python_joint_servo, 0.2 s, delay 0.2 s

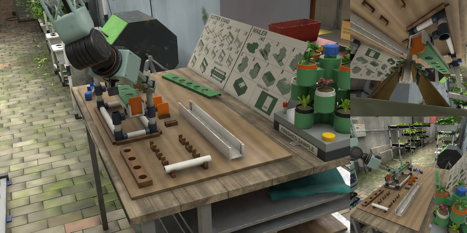R joints 22 37 123 98 50 -156, 806 -43 194, 58 58 -57, -71 71 0, 20. Torso joints 153. Base. Camera 476 -1287 628, 29 87 -39, 93 -35 -7
arm.servo_j([0.392, 0.642, 2.153, 1.706, 0.872, -2.720])
arm.gripper.move(0.020)
torso.move(0.153)
base.move(0.000, 0.000, 0.000)

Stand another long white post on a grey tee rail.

arm.servo_j([0.390, 0.641, 2.153, 1.703, 0.867, -2.718])
arm.gripper.move(0.038)
